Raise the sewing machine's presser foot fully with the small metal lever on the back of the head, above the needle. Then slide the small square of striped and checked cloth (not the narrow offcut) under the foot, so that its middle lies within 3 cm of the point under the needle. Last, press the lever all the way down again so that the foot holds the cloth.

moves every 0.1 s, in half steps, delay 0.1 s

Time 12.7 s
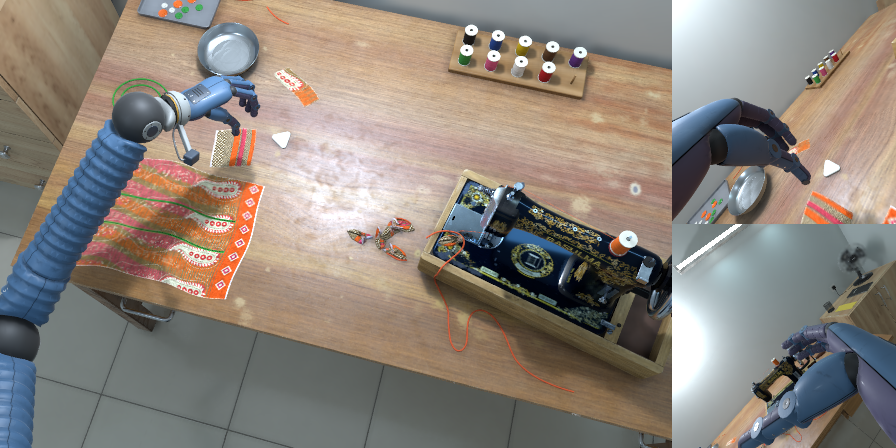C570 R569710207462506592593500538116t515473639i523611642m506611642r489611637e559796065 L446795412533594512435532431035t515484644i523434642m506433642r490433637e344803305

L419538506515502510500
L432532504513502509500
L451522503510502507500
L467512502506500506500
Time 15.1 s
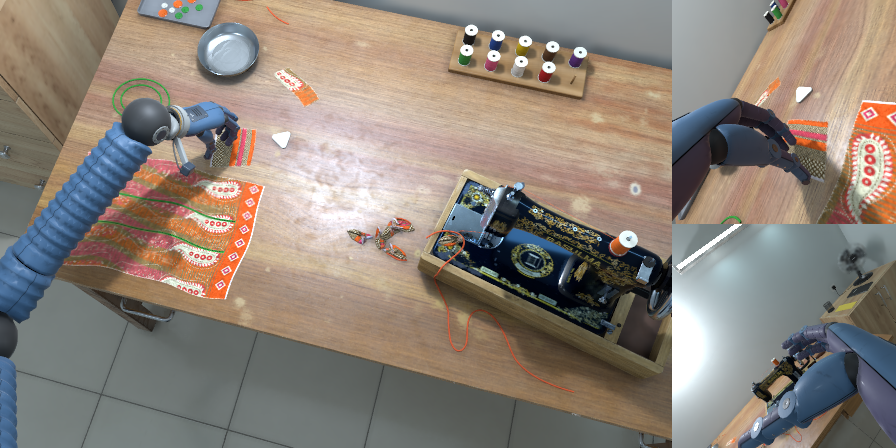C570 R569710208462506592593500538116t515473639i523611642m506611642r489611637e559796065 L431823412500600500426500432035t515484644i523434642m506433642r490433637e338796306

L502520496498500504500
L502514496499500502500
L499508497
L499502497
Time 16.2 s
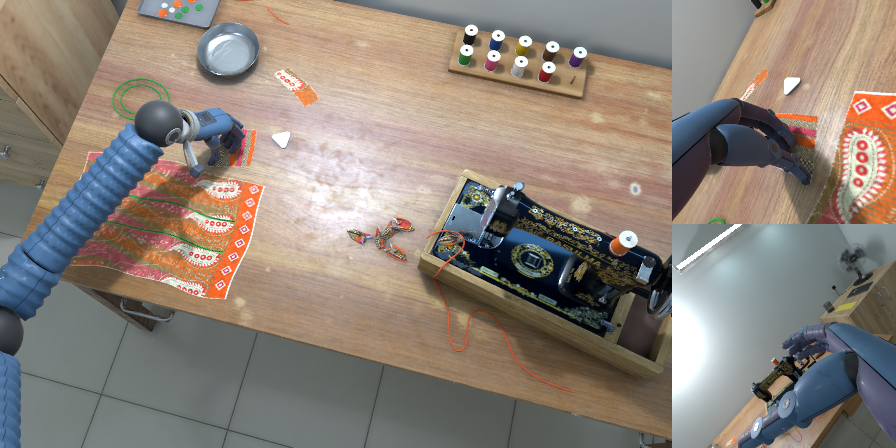C570 R569710207462506592593500538116t515473639i523611642m506611642r489611637e559796065 L432830411494600495427493432034t515483644i523435642m506434642r490433637e340796307

Lt500495500i500504501m500504501r500505500
Lt500495500i500504500m500504500r500505500
Lt500495500i500504500m500505500r500505500
Lt500495500i500504500m500505500r500505500
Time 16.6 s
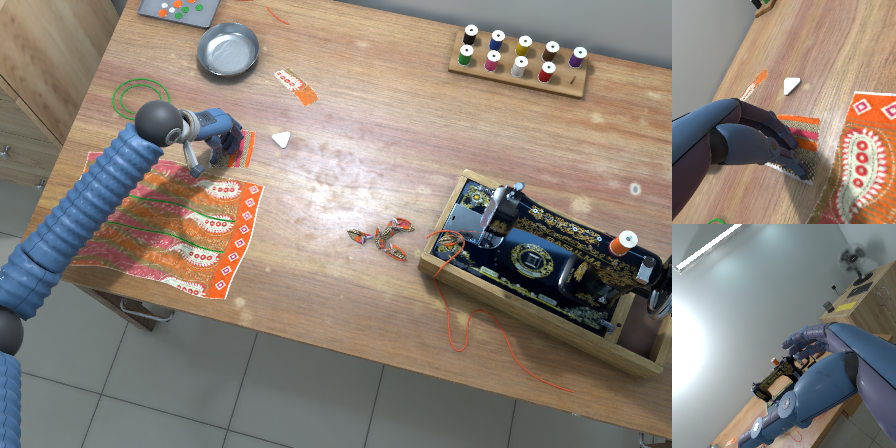C570 R569710207462506592593500538116t515473639i523611642m506611642r489611637e559796065 L432830411495600495427493432022t515477644i523440642m506439642r490440637e340796307

Lt500495499i500504500m500505500r500505500
Lt500495500i500503501m500505500r500505500
Lt500495500i500504501m500505500r500505500
Lt500495499i500504500m500505500r500505500
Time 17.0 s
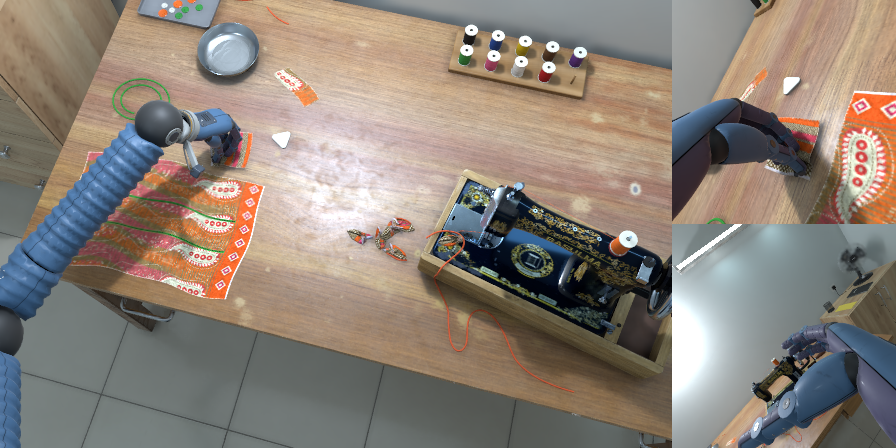C570 R569710207462506592593500538116t515473639i523611642m506611642r489611637e559796065 L432830411494600495427492432011t515471644i523446642m506446642r490446637e340796307

Li500504500m500505500r500505500
Lt500495499i500504500m500505500r500505500
Lt500495499i500504500m500505500r500505500
Lt500495499i500504500m500505500r500505500
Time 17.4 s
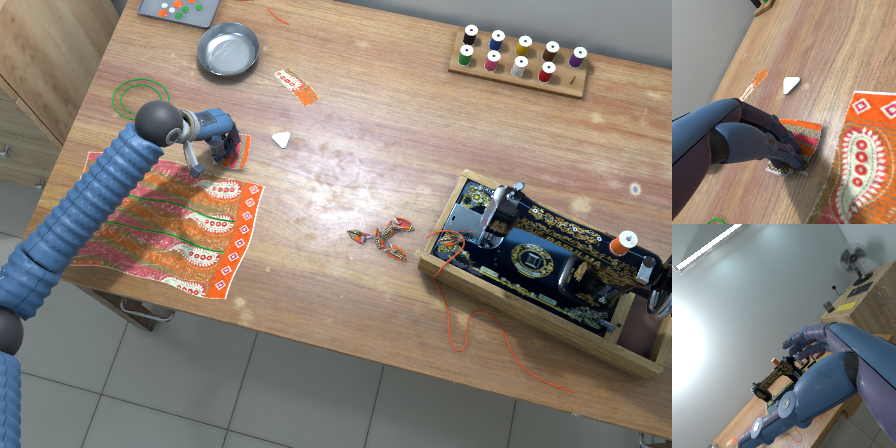C570 R569710207462506592593500538116t515473639i523611642m506611642r489611637e559796065 L432830411494600495427492432000t515466644i523451642m506452642r490452638e340796307

Lt500495499i500505500m500505500r500504500
Lt500498500i500501500m500501500r500503500
Lt500494500i499503499m500502499
Lt501489499i498505497m500503498
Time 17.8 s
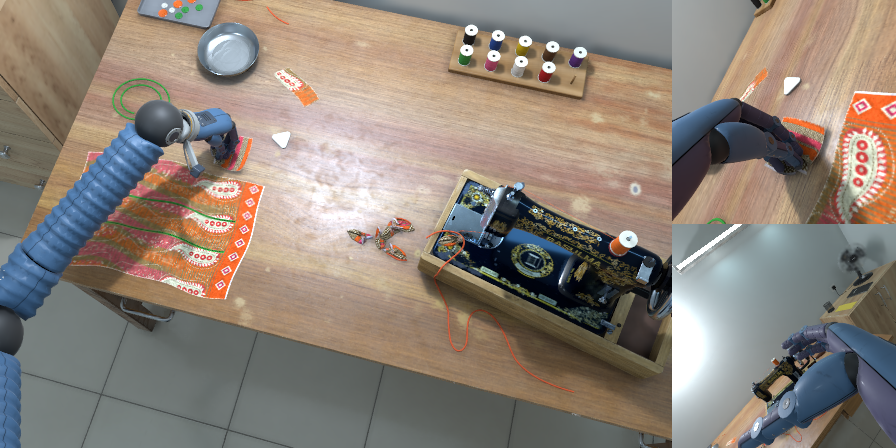C570 R569710207462506592593500538116t515473639i523611642m506611642r489611637e559796065 L432830411494600495427492432000t515464643i524453643m506456643r490457638e340796307

Lt501487498i498506497
hold
hold
Lt501489499i499506498m500504498
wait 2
L499494497501500498500
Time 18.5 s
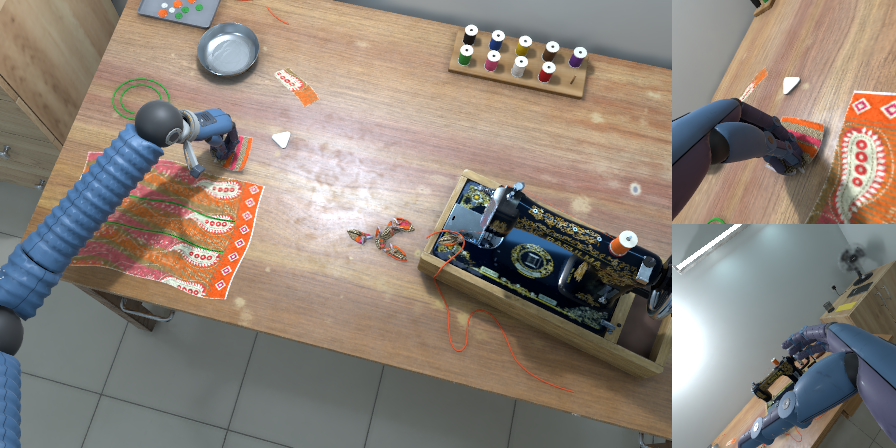C570 R569710207462506592593500538116t515473639i523611642m506611642r489611637e559796065 L432830411494600495427492432000t515461643i523454642m506456643r490458638e340796307

L499486497
L499474497505500496500
L501460498508500493500
L501450498511500488500
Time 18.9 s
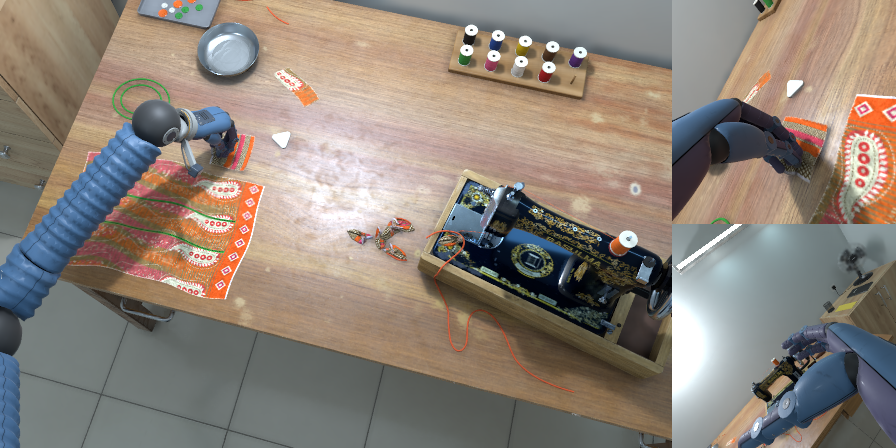C570 R569710208462506592593500538116t515473639i523611642m506611642r489611637e559796065 L432827411496600497427495432000t515461643i523454642m506456643r490458638e339796307

L499442497514500483500
L498438495519500478500
L497436494522500476500
L496438495522500476500
